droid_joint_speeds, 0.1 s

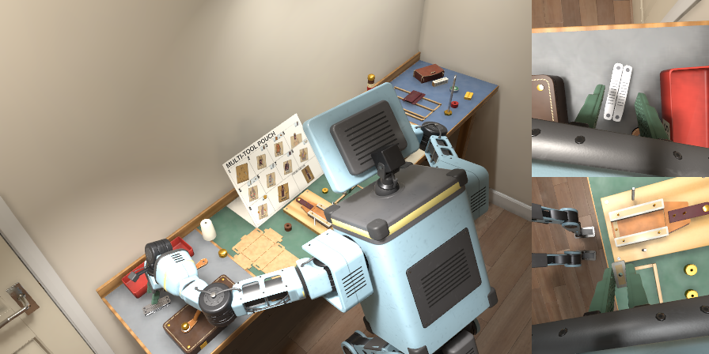R joints 104 42 -69 120 -85 88 -24, 413 -105 949, -7 32 -95, 98 19 -1, 16. L joints 97 73 -70 68 -118 84 81, 496 698 876, 3 38 -93, 99 -10 -1, 42. Torso joints 393. Base. Camera -528 732 2213, 65 -34 -68, -55 -83 -11

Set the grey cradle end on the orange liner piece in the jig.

[-0.03, -0.41, -0.45, 0.01, -0.39, -0.30, 0.39, 0.90, -0.04, -0.02, -0.02, -0.06, 0.01, -0.07, -0.01, 0.62, 0.002, 0.000, 0.000, 0.00]
